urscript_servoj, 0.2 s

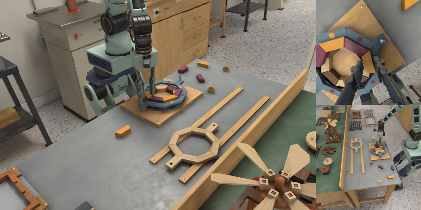R joints 0 16 -25 128 11 38 -11, 365 -137 75, 0 0 -100, -37 -93 0, 31. Torso joints 359. Base. Camera 1081 -785 662, -59 58 -56, 73 68 -5
servoj([-0.0028, 0.2791, -0.4330, 2.2360, 0.1889, 0.6648, -0.1884])
rq_move(198)
set_torso([0.359])
set_base([0.000, 0.000, 0.0000])

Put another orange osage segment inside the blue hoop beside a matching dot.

rq_move(191)
